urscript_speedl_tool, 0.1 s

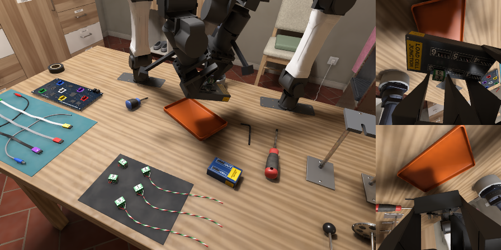R 19 348 556, 43 88 21, -31 -7 95, 70. L 88 336 599, -35 92 15, -90 -29 -32, 30. Camera 481, 3 67 75, 100 -5 0

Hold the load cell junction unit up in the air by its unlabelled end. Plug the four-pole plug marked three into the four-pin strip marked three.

speedl(in_tool([0.000, 0.000, 0.000, 0.00, 0.00, 0.00]), a=5) # right
rq_move(53) # right
speedl(in_tool([0.000, 0.000, 0.000, 0.02, 0.00, -0.01]), a=5) # left
rq_move(148) # left
